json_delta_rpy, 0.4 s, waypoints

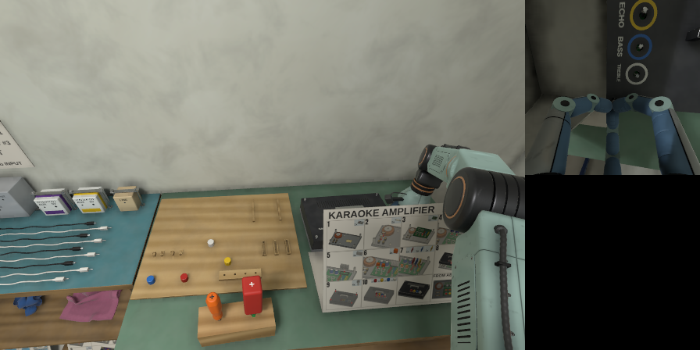R 563 -249 90, -14 11 -98, 90 -40 -17, 3, tips 0 -10 133, 8 4 133, -8 5 133. Base. Camera 55 209 762, 75 -1 -66, -2 -100 0

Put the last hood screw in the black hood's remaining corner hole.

{"arm": {"position": {"x": 0.0, "y": 0.0, "z": -8.0}, "rotation": {"roll": -0.1, "pitch": 0.3, "yaw": 0.0}, "grip": 0.00, "thumb": {"thumb_x": 0.0, "thumb_y": 4.8, "thumb_z": -3.7}, "index": {"index_x": -2.7, "index_y": -1.9, "index_z": -1.8}, "middle": {"middle_x": 4.0, "middle_y": -4.0, "middle_z": -3.0}}, "base": {"forward": 0.0, "left": 0.3, "turn_left": 0.0}}
